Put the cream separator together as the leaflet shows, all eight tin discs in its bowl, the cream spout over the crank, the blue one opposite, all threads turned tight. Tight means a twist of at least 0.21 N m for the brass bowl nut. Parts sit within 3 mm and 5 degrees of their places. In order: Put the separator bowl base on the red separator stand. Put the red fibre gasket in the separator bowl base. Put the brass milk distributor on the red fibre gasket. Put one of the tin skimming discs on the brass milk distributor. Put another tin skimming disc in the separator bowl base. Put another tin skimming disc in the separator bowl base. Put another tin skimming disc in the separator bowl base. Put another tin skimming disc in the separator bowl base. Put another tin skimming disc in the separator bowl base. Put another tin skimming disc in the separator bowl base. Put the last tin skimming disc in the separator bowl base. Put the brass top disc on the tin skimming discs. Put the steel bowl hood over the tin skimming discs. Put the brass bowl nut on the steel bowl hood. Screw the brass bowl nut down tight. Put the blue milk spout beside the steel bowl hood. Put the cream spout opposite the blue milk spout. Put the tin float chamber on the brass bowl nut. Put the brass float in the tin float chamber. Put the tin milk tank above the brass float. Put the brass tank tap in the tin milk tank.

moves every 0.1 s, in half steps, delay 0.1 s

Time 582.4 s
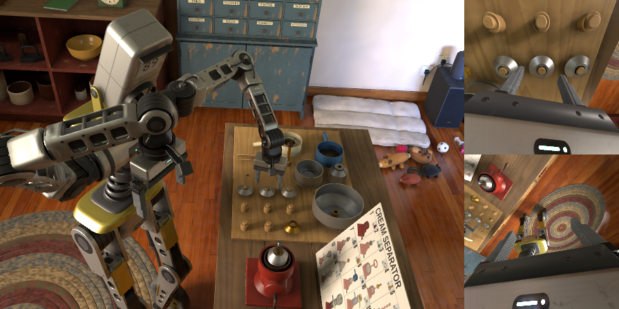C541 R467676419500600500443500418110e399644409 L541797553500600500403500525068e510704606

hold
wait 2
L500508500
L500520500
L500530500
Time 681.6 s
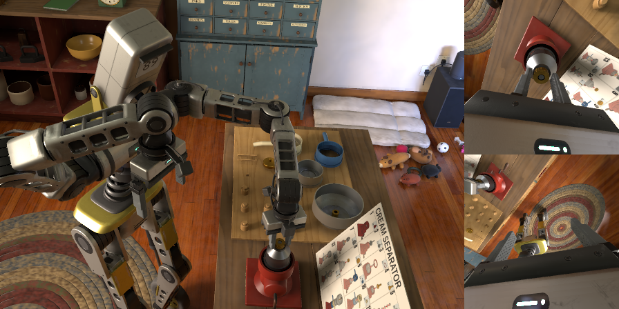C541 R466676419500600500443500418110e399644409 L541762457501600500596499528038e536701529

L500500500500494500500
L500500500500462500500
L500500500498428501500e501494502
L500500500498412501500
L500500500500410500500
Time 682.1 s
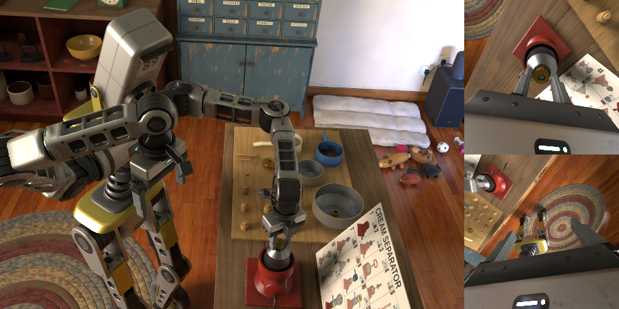C541 R466676419500600500443500418110e399644409 L540762457500600500585500552038e536701529

L500502500500408500500
L500500500500408500500
L500500500500408500500
L500500500500414500500
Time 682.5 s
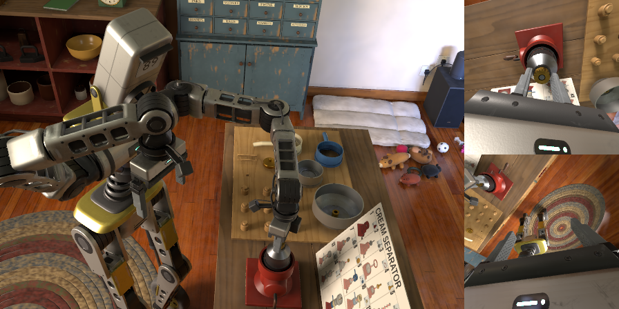C541 R466676419500600500443500418110e399644409 L541762457500600500534500594038e536701529

L500500500500446500500
hold
hold
L500500500500500500480
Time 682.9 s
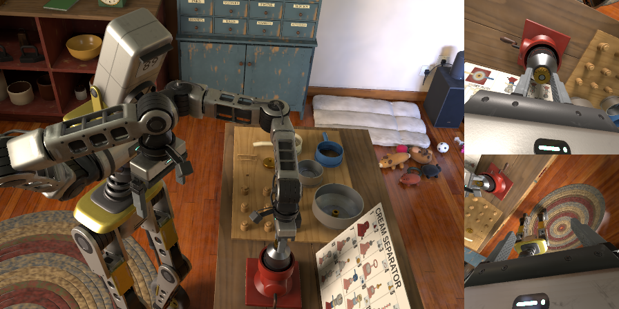C541 R466676419500600500443500418110e399644409 L541762457500600500494500600038e536701529

hold
hold
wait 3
L500500500500518500500
L500500500500534500500
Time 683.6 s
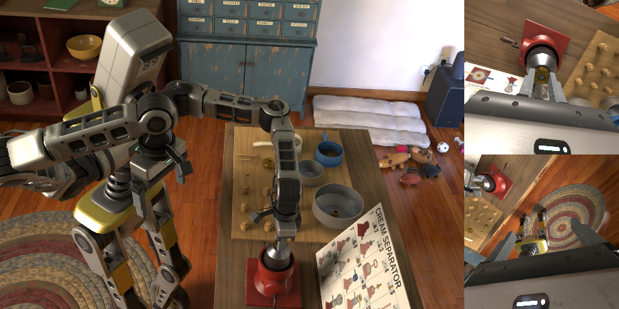C541 R466676419500600500443500418110e399644409 L540762457500600500493500600027e536701529

L499500498500542500500
L499500498500542500500
L500500500500532500500
L500500500500520500500
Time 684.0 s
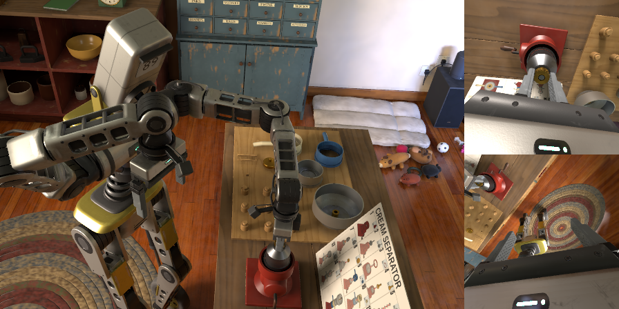C541 R466676419500600500443500418110e399644409 L540762457500600500519500598029e536701529

L500500500500516500500
L500500500500516500500
L500500500500514500500
L500500500500516500500
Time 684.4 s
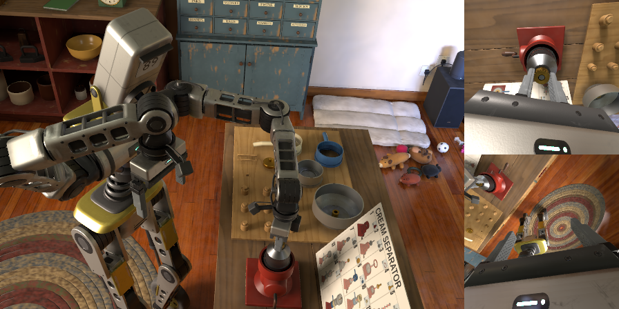C541 R466676419500600500443500418110e399644409 L540762457500600500532500595028e536701529

L500500500500526500500
L500500500500536500500
L500500500500540500500
L500500500500538500500
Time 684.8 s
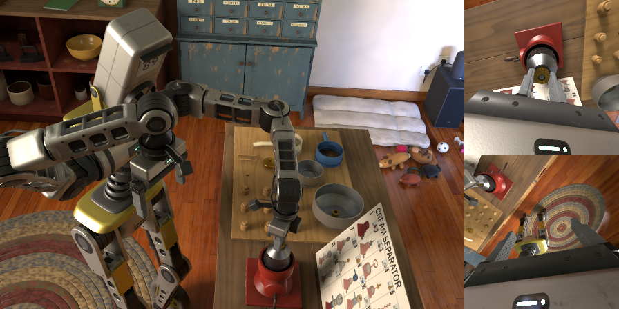C541 R466676419500600500443500418110e399644409 L540762457500600500548500587028e536701529

L500500500500530500500
L500500500500520500500
L500500500500516500500
L500500500500516500500
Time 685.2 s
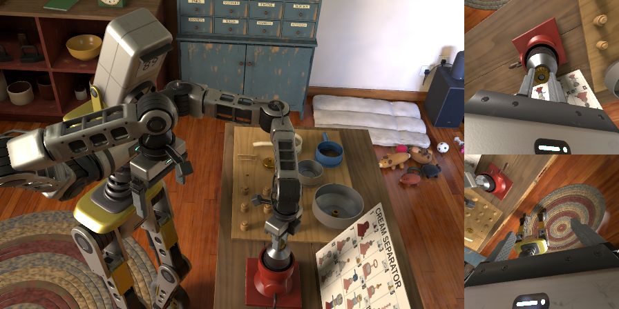C541 R466676419500600500443500418110e399644409 L541762457500600500566500575027e536701529

L500500500500516500500
L500500500500496500500
hold
hold
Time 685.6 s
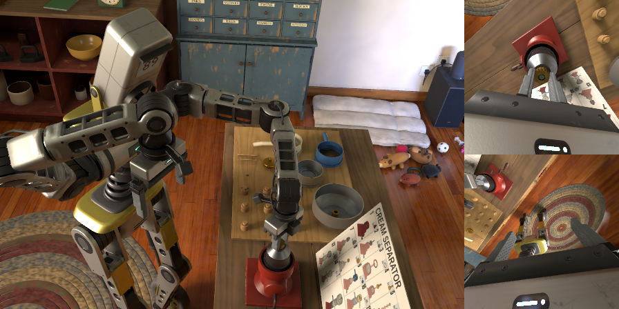C541 R466676419500600500443500418110e399644409 L540762457500600500570500572027e536701529

hold
hold
L500500500500500500517
hold
hold
